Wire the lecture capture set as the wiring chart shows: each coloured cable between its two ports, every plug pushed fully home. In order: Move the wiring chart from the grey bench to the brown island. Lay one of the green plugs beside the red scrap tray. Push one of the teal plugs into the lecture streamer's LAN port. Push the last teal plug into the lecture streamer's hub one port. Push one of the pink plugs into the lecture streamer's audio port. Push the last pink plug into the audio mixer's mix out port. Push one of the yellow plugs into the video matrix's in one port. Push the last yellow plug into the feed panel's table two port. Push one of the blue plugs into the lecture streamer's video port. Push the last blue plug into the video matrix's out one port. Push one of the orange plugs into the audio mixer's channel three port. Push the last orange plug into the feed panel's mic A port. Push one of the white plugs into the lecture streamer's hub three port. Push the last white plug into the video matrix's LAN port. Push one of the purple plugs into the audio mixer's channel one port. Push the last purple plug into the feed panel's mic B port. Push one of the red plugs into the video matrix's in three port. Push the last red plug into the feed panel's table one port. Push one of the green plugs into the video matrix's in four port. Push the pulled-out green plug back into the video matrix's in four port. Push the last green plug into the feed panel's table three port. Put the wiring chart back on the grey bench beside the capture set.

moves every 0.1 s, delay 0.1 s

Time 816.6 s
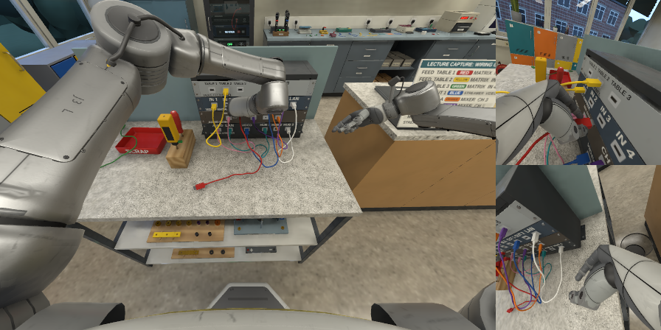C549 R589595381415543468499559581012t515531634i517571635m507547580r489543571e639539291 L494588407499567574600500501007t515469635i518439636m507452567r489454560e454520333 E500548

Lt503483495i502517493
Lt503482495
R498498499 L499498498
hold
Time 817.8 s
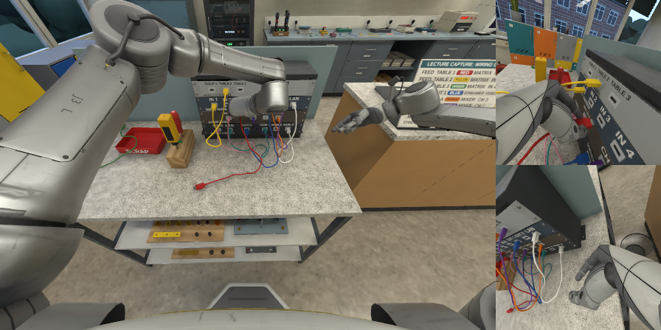C549 R589595381415543468500559581012t515531634i517571635m507547580r489543571e639539291 L494588407499567574600500501008t515469635i517439636m507452567r489454560e454519333 E500548

L499498504501500499500
L499498505501500498500
L498498505
L498498505501499499500
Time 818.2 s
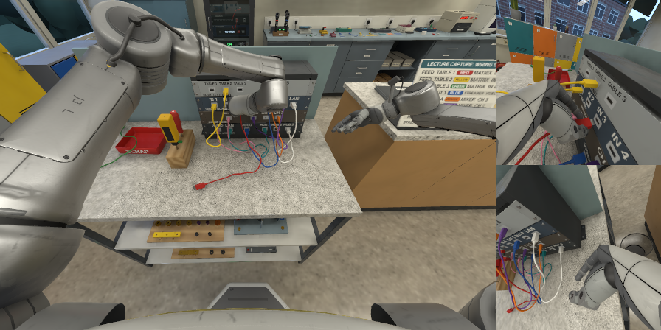C549 R589595381415543468500559581012t515531634i517571635m507547580r489543571e639539291 L494587409500566575600498501008t515469635i517439636m507452567r489454560e454520333 E500548

L499499504
L499500505
L499500504
hold
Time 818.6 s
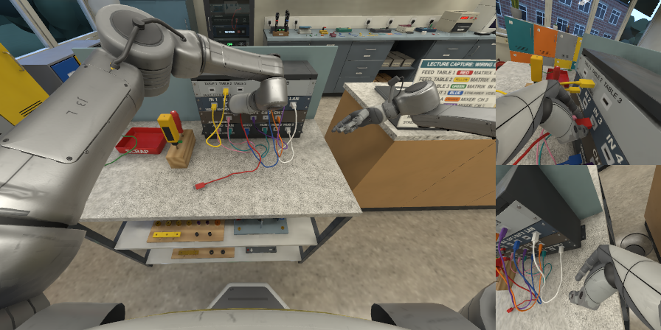C549 R589595381415543468500559581012t515531634i517571635m507547580r489543571e639539291 L494588412500566575600498502008t515469635i517439636m507452567r489454560e454521333 E500548

Lt502480494i503518493
Lt503477493i504521491
Lt503474491i504524489
L499499501t504469489i505529487
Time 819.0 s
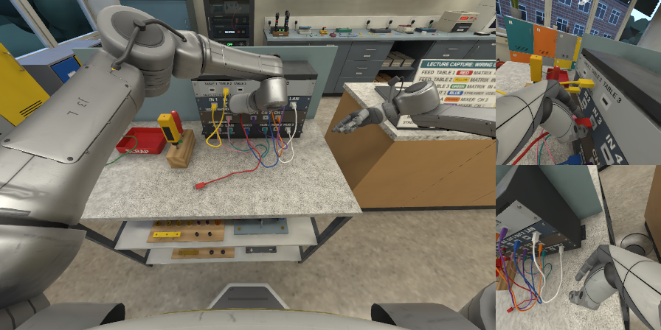C549 R589595382415543468500559581012t515531634i517571635m507547580r489543571e639539291 L494588412500566575600498502007t515468635i520439636m507452567r489454560e455521334 E500548

L500498503t504467487i504532483
L500499504t505466486i504533482
L499500505t505466486
L499500506t505466487i507533483
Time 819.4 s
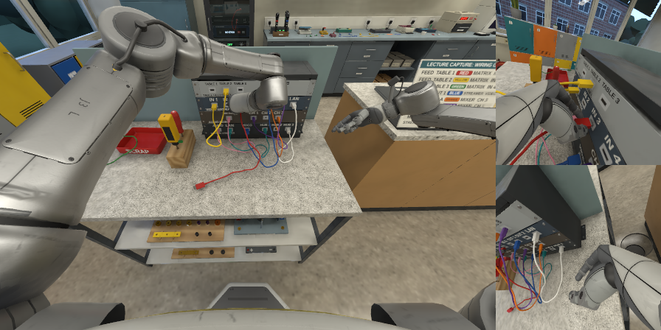C548 R589595382415543468500559581012t515531634i517571635m507547580r489543571e639539292 L494587413500566575600498502007t515468635i517439636m507452567r489454560e455522334 E500548

L499499507t505467487
L499500507t505467487i507533483
L498503507t505466487
L498503506t505466487
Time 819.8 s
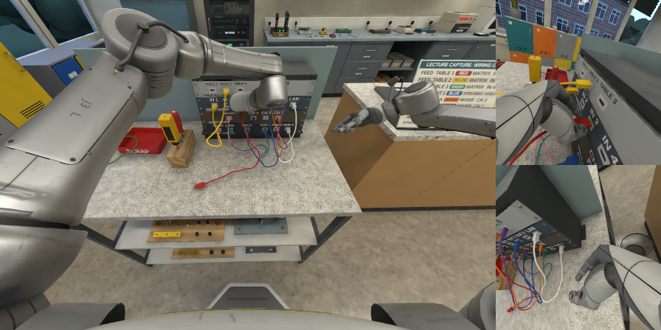C548 R589595382415543468500559581012t515531634i517571635m507547580r489543571e639539292 L494587415500566575600498502007t515468635i517439636m507452567r489454560e456522335 E500548

R499500501 L499500505t505466487
Lt505466487
L498500503t504466487
L498501503t504466487
